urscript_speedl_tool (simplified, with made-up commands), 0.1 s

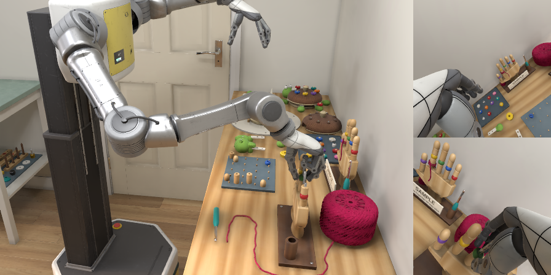R 259 549 920, 4 100 2, 100 -4 2, 19, tips 16 33 134, 26 69 136, 7 68 136, -11 47 60. L 141 292 1376, 0 100 0, -98 0 22, 104, tips 9 10 133, 25 -112 135, 6 -113 135, -11 -113 131. Base. Camera 731, 0 43 90, 100 0 0

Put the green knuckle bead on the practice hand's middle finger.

right: speedl(in_tool([0.002, 0.004, -0.057, 0.00, 0.00, 0.00]), a=5)
right: rq_move(201)
right: set_thumb([0.000, 0.000, 0.000])
right: set_index([0.000, 0.000, 0.000])
right: set_middle([0.000, 0.000, 0.000])
right: set_ring([0.000, -0.010, 0.025])
left: speedl(in_tool([0.000, 0.000, 0.000, 0.00, 0.00, 0.00]), a=5)
left: rq_move(0)
left: set_thumb([0.000, 0.000, 0.000])
left: set_index([0.000, 0.000, 0.000])
left: set_middle([0.000, 0.000, 0.000])
left: set_ring([0.000, 0.000, 0.000])
set_base([0.000, 0.000, 0.00])
